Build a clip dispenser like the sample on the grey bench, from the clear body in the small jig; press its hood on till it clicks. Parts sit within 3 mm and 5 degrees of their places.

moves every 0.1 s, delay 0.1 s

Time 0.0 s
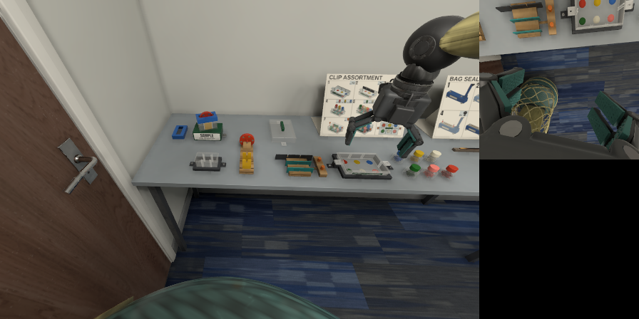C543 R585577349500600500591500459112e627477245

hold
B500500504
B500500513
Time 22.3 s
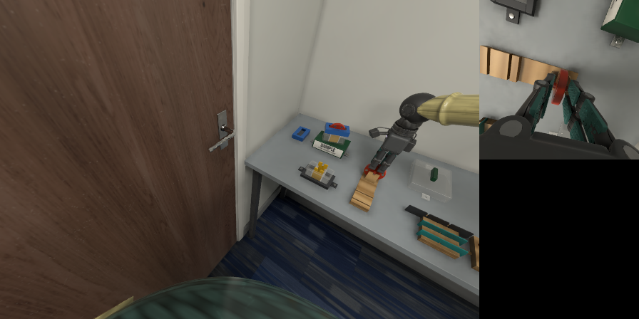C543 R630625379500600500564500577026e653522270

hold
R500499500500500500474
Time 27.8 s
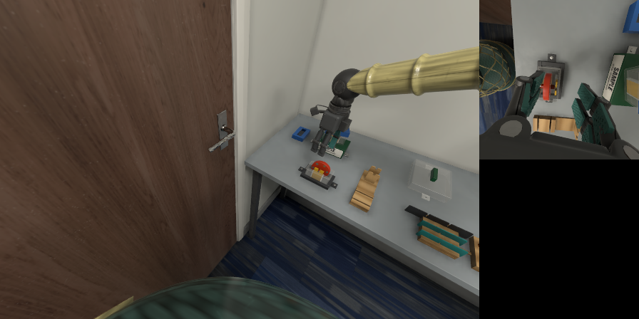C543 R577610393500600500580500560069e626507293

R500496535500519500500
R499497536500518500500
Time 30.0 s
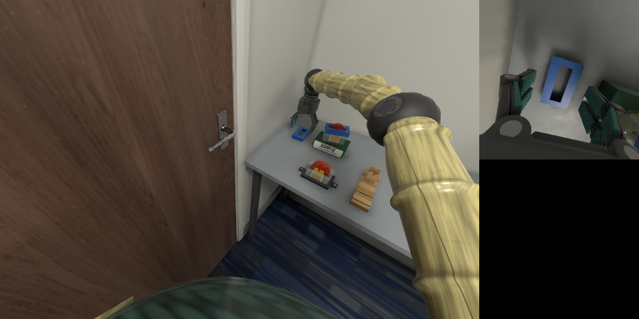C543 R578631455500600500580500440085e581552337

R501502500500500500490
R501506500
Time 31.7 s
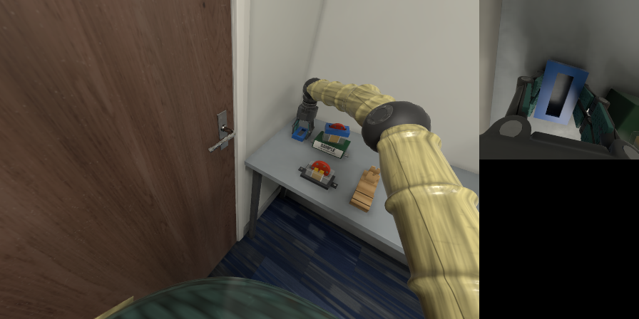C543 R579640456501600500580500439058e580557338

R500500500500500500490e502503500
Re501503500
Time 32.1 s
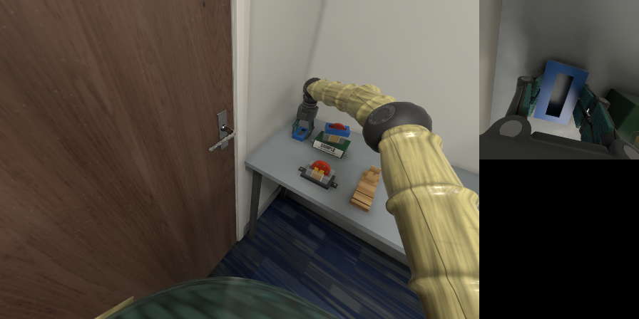C543 R579640456501600500579500439058e581557338

hold
R499493500
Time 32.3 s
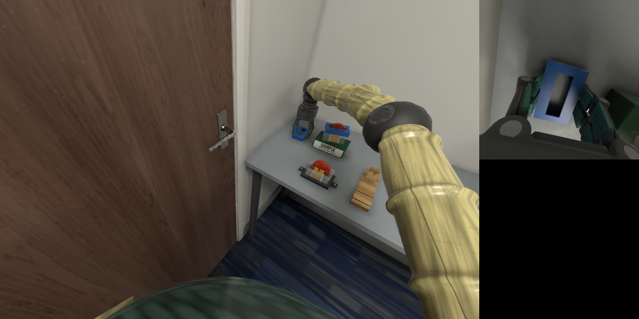C543 R579640456501600500580500439058e581557338

R500485499500499500500
R500475497500493500500
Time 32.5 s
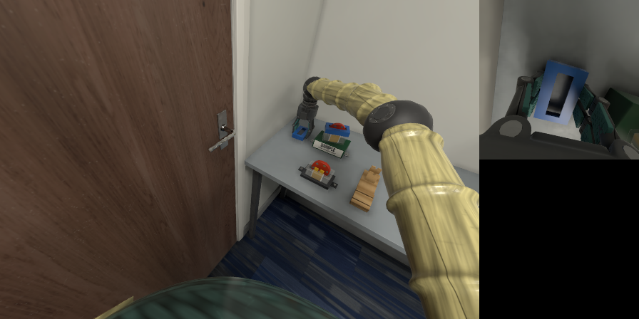C543 R579638456501600500580500440058e581557338

R500468495500486500500
R500464492500483500500
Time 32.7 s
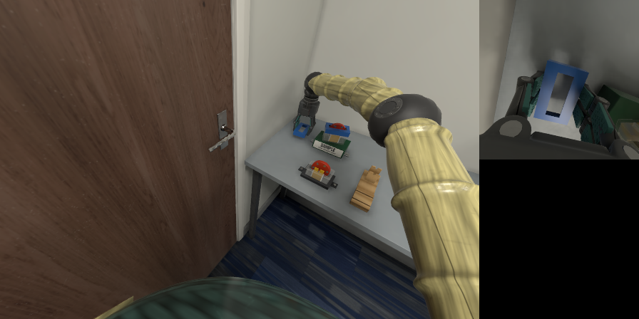C543 R579632455501600501584500446058e582553337

R499464487500482500500e516469489
R499466481499482500500
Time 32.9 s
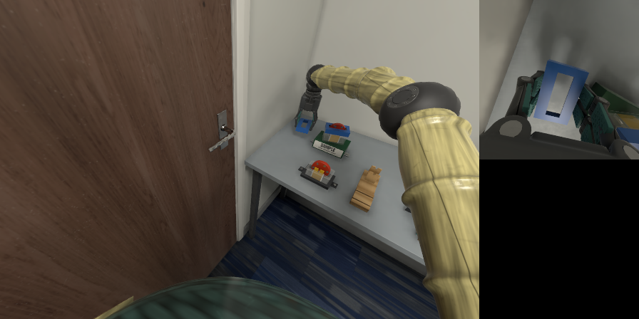C543 R579624453501600501591499458058e584546335

R500470476499482501500
R499474472500482501500
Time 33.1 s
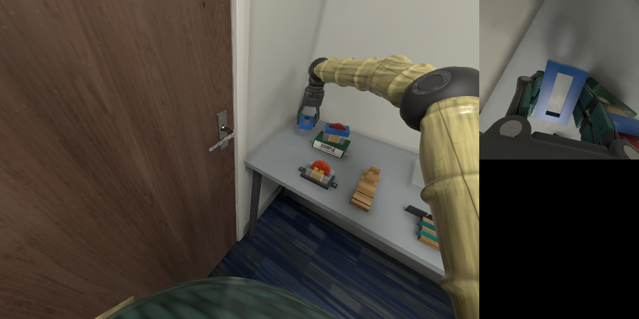C543 R579617448501600501596499471058e588539332

R499479468500482500500
R499484465499482500500
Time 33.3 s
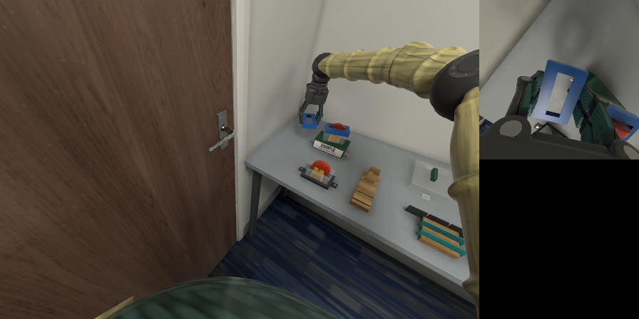C543 R579612442501600502599499484058e593530326

R500488464499482500500e527475475
R500492463499482501500
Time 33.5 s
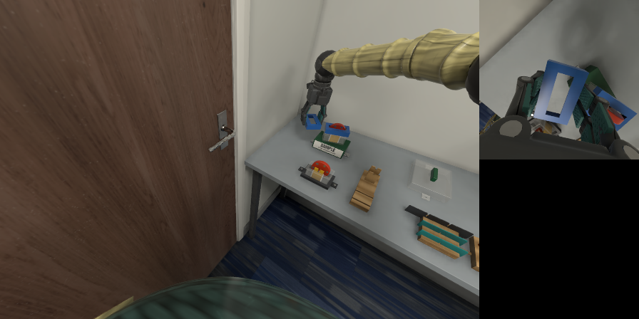C543 R578609434501600501600499498058e598522321

R500495462499482501500
R499497461499482500500
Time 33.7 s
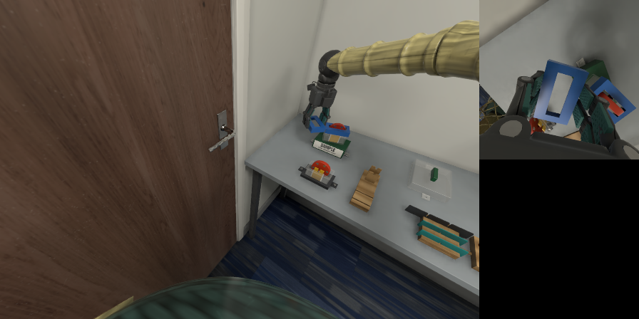C543 R578607426501600502599499512058e604517315

R499499461499482500500
R499501462499482500500e524489476
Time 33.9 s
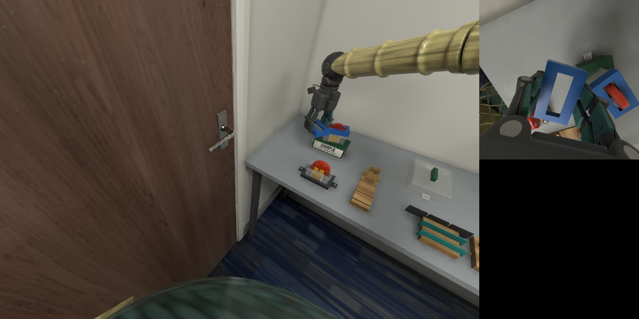C543 R578607417501600502596499526058e610512309

R500502462499483500500e525493477
R500503462499483501500
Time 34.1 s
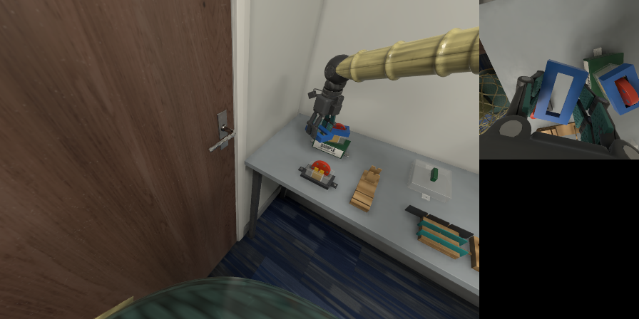C543 R578607409501600502592498539058e615509303

R499504462499482501500
R499506462499482500500
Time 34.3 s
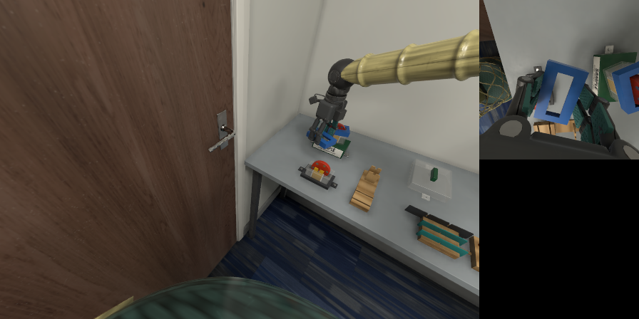C543 R578608400500600502586499551058e620507298

R499510463499482500500
R500515467499482500500e520504484
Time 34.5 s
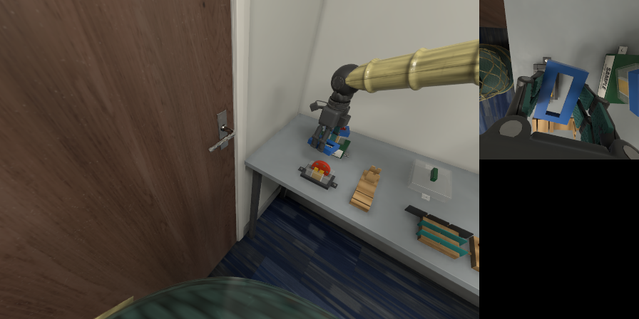C543 R577609392501600502578499563058e624505293

R500519472499484500500e518509489
R500519483499490500500
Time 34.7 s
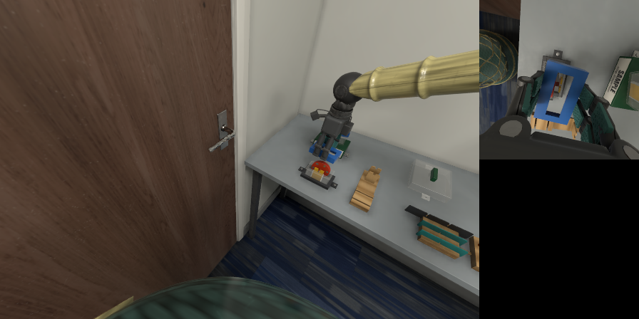C543 R577613385500600501568499573058e628506289

R499514494499496500500
R499507499
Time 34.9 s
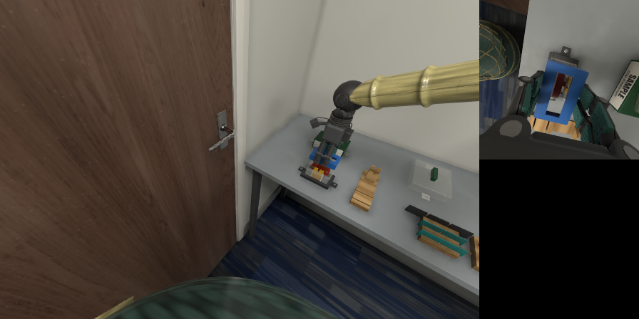C543 R577617382500600501564499577058e631507288

R501503500
hold
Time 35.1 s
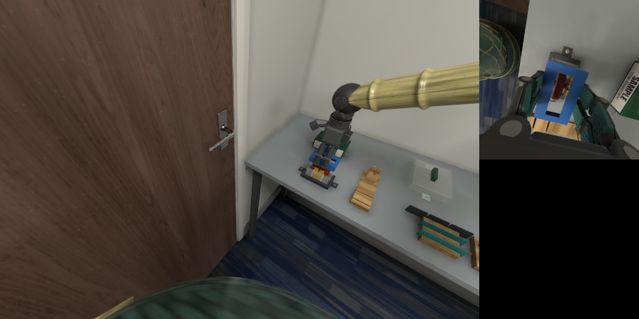C543 R577618382500600500564500577058e631508288

R499500500
hold
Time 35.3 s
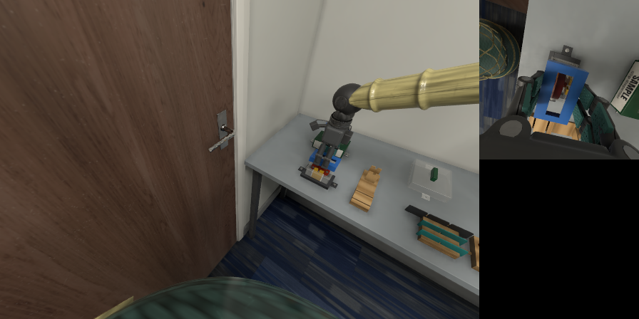C543 R577618382500600500564500577058e631508288

R499504500
R501509500
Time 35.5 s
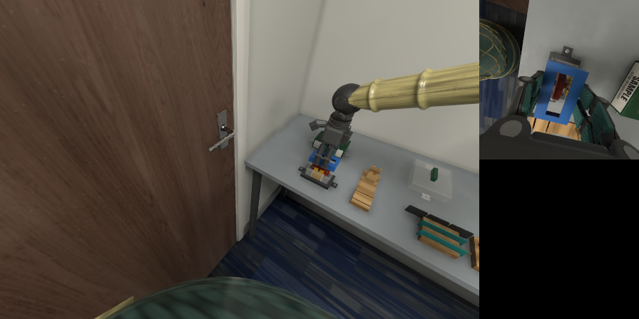C543 R577618382500600500564499577058e631508288

R501514500
R500516500
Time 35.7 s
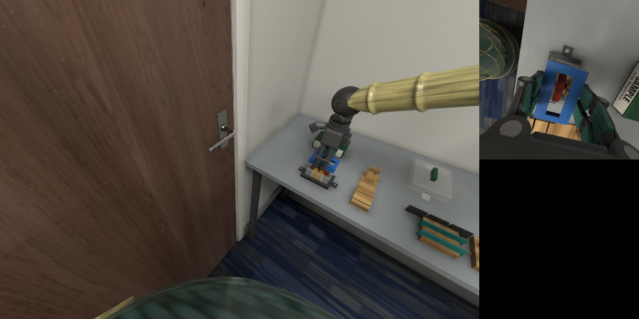C543 R577621382500600500564500577058e631509289

R500514500e503508504
R500511500
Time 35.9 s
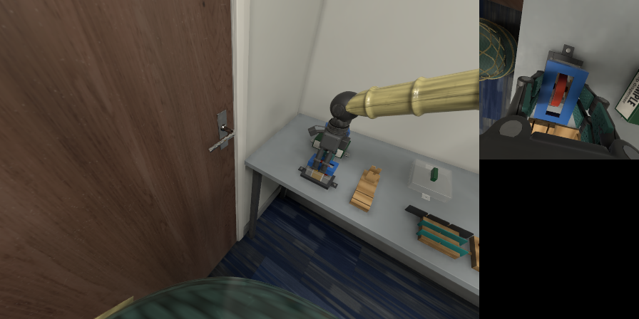C543 R578625382500600500564500577058e631510290

R500508500
R499506500
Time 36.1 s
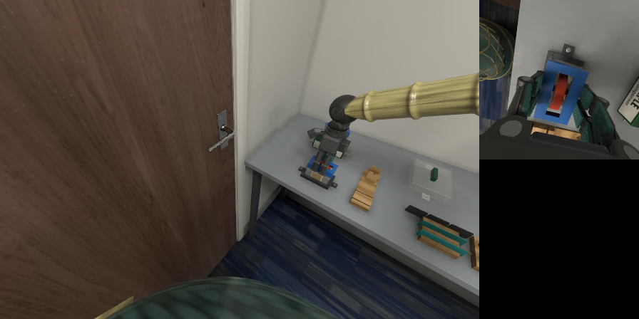C543 R578627382500600500564500577058e631512291

R499505500
R500506499
